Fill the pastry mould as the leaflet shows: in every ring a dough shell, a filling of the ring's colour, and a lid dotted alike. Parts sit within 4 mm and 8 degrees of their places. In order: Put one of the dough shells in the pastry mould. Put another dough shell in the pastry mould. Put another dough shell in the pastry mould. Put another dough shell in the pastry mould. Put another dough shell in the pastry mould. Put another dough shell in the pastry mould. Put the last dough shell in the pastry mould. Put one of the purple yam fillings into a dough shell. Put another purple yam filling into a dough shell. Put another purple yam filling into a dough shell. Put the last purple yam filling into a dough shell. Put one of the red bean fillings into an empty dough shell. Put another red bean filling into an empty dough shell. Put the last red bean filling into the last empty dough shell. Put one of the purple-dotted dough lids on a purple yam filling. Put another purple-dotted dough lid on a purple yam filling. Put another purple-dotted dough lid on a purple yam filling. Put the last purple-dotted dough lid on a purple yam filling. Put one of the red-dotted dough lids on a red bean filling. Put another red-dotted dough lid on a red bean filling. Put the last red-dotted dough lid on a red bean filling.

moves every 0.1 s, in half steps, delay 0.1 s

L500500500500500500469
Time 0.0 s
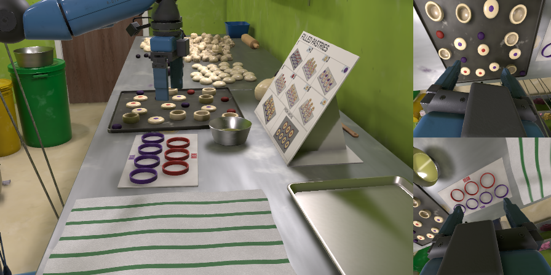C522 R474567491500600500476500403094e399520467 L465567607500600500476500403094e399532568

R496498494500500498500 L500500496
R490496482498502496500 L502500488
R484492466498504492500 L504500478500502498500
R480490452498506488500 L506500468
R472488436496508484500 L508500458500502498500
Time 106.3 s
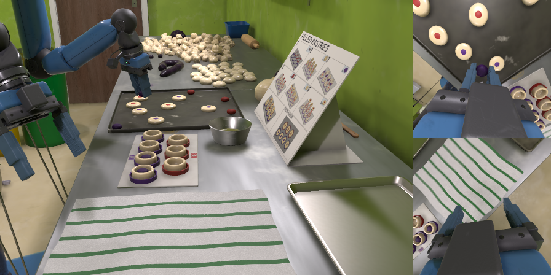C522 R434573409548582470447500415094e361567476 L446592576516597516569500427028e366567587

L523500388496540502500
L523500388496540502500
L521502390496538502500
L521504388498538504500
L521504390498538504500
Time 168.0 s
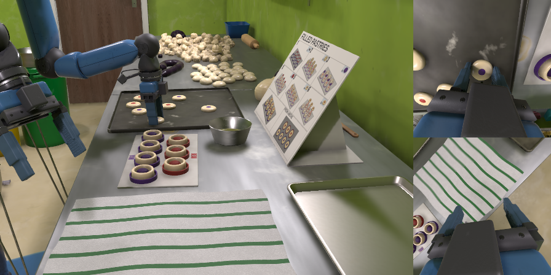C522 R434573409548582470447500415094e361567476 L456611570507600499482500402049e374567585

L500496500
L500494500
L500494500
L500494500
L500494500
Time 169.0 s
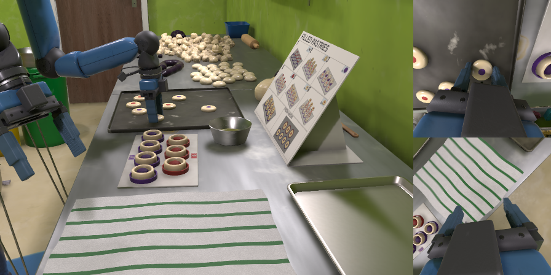C522 R434573409548582470447500415094e361567476 L456608570507600499482500402048e375567585

L500458468
L500460448
L502464428
L504470414
L504474406
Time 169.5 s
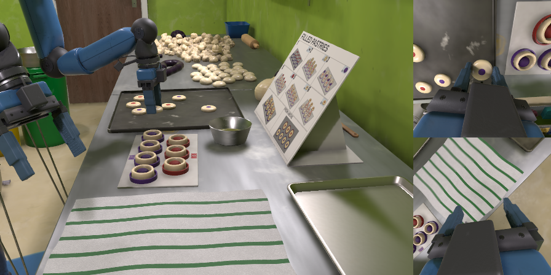C522 R434573409548582470447500415094e361567476 L456597556507600499482500402048e382565581

L502480402
L502484400
L504488400
L504490400
L502492400
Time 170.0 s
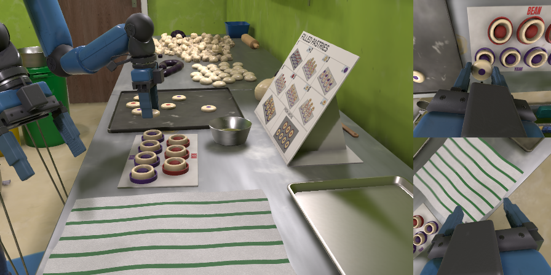C522 R434573409548582470447500415094e361567476 L457593531507600499482501402048e389562571

L502494398
L504498400
L504500400
L504500398
L504502400
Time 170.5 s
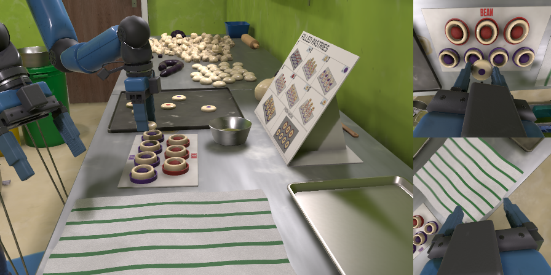C522 R434573409548582470447500415094e361567476 L457592503506600499482501402048e397555556

L504506410
L502508420
L502510434
L504512450
L504512466
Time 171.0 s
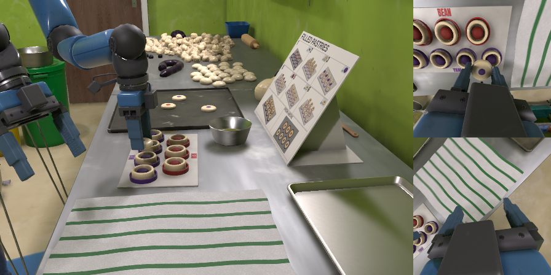C522 R434573409548582470447500415094e361567476 L458594479506600499482501402048e403544541

L502510478
L500508490
L500506496
hold
hold
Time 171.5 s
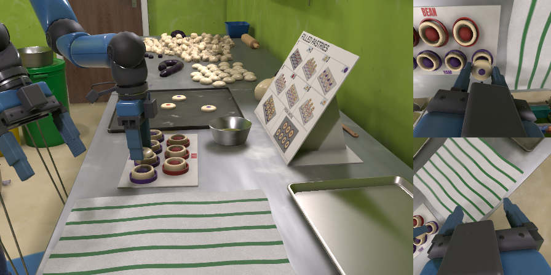C522 R434573409548582470447500415094e361567476 L458597473507600499482500402048e404541537

hold
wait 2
L500506500
L500516500
L500522500
L500526500
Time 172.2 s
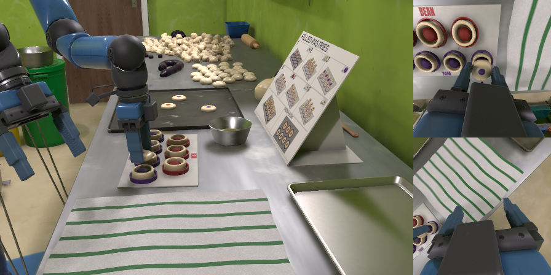C522 R434573409548582470447500415094e361567476 L458599473507600499482500402048e404540537

L500522500
L500516502
L500510502
L500510500
L500506500
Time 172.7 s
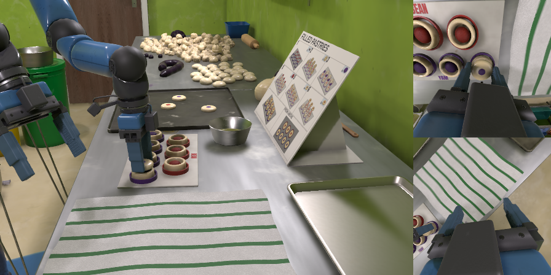C522 R434573409548582470447500415094e361567476 L458604474507600499482500402048e404540537

L500502500
hold
hold
L500500500500500500516
hold
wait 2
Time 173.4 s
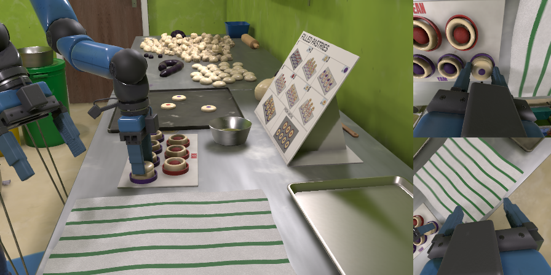C522 R434573409548582470447500415094e361567476 L458605473507600499482500402059e405540537

hold
hold
L498498500
L498488502500500498500
L500476504500500496500
L500470518498500494500
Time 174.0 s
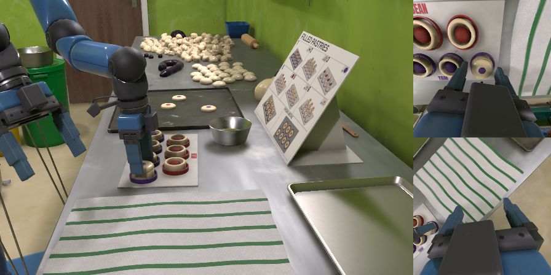C522 R434573409548582470447500415094e361567476 L458603474508600499482500402064e404541537

L496466538498500492500
L490470560500500492500
L488476578500500494500
L486482592500500496500
L486486598500500498500
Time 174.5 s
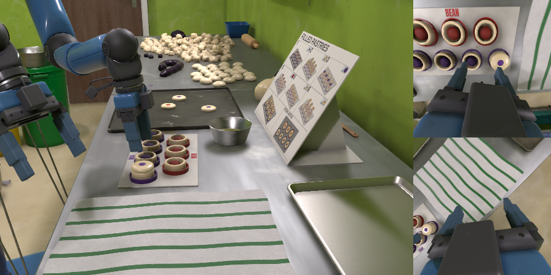C522 R434573409548582470447500415094e361567476 L456596488514599497482500402064e398551548

L486488602500500498500
L484490602
L482494602
L482496602502498498500
L484496602
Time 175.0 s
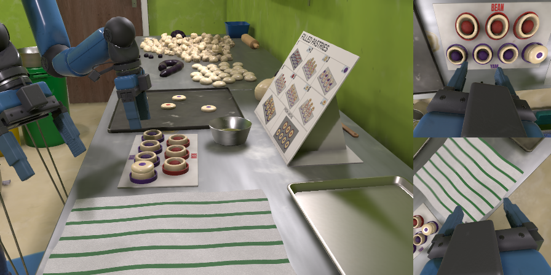C522 R434573409548582470447500415094e361567476 L452593516516599496482499402064e387562566

L484498602
L484498602
L482500602
L482502604
L484502602500500502500
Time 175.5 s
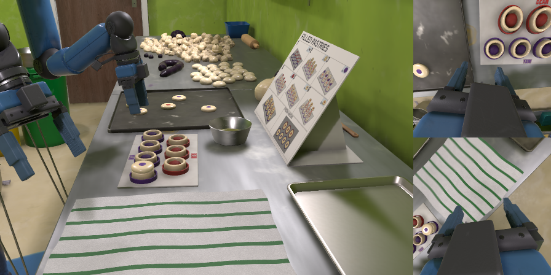C522 R434573409548582470447500415094e361567476 L448592544517599497482500402064e375566581

L484504602
L482506602502500502500
L482508602502500504500
L484510600502500504500
L484512592502500504500
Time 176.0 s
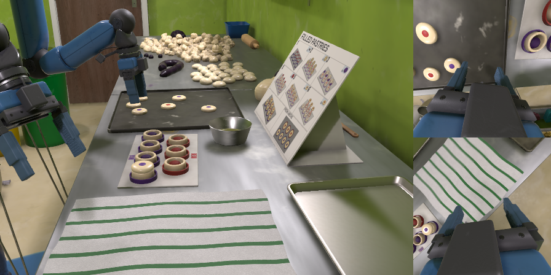C522 R434573409548582470447500415094e361567476 L443594575514599496482499402064e362567588

L486514582504500504500
L488514568504500504500
L490516552502500506500
L494516536502500506500
L496514522502500506500
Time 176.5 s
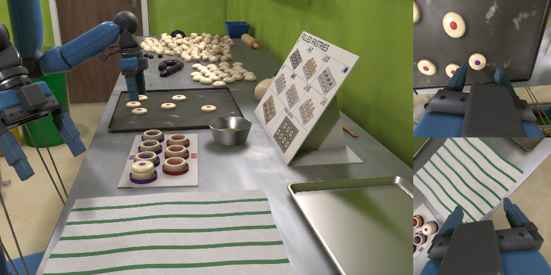C522 R434573409548582470447500415094e361567476 L440598592509600498482499402064e359567587

L498510510
L498504504502498502500
hold
L500500500
hold
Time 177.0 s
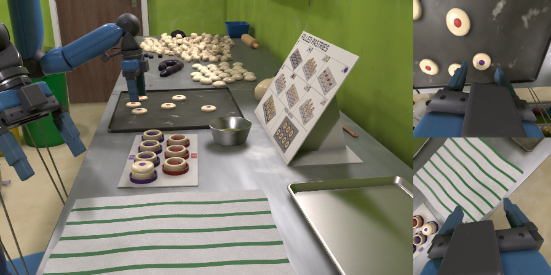C522 R434573409548582470447500415094e361567476 L439599593507600499482500402064e360567587

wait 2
L500512500
L500524502500500502500
L500536502
L500544500
L500538500
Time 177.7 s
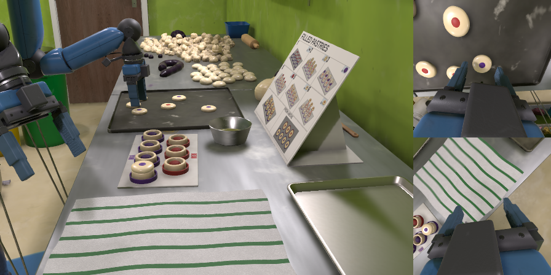C522 R434573409548582470447500415094e361567476 L439604593506600499483500402064e359567587

L500526500
L500514500
L500508500
hold
hold
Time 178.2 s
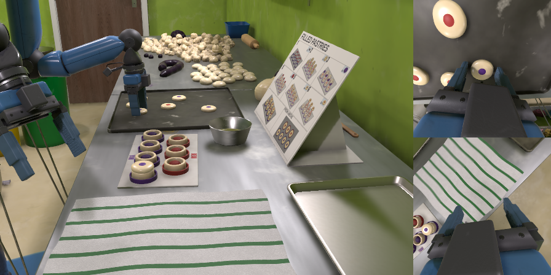C522 R434573409548582470447500415094e361567476 L439611593506600499482500402064e357567587

hold
L500500500500500500483
hold
hold
hold
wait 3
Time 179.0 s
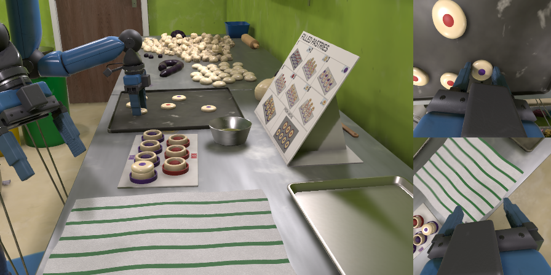C522 R434573409548582470447500415094e361567476 L439611593506600499482500402049e357567587

L500498500
L500496500
L500494500
L500494500
L500494500
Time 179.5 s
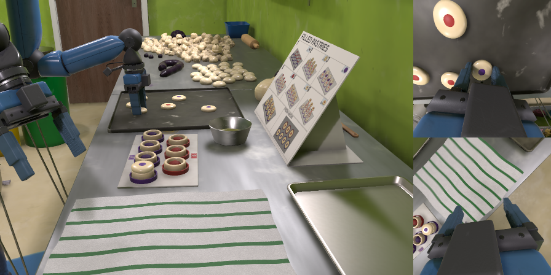C522 R434573409548582470447500415094e361567476 L439610593506600499482500402048e358567587

L500492500
L500492500
L500494500
hold
hold
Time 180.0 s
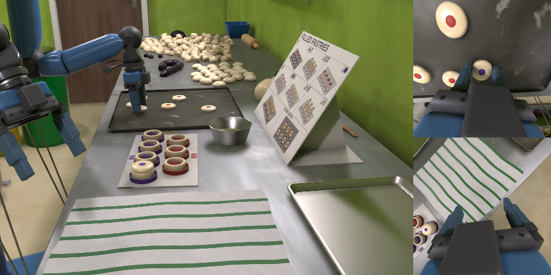C522 R434573409548582470447500415094e361567476 L440609593506600499482500402048e358567587

L500488498500500498500
L502474494500500496500
L504466480500500496500
L508462464498500496500
L512462442498500496500
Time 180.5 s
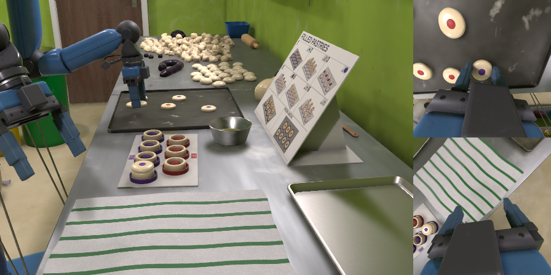C522 R434572409548582470447500415094e361567476 L440602589509600498483500402048e359567587

L516466424
L518472410500500498500
L520476402
L520480398498502498500
L520484396
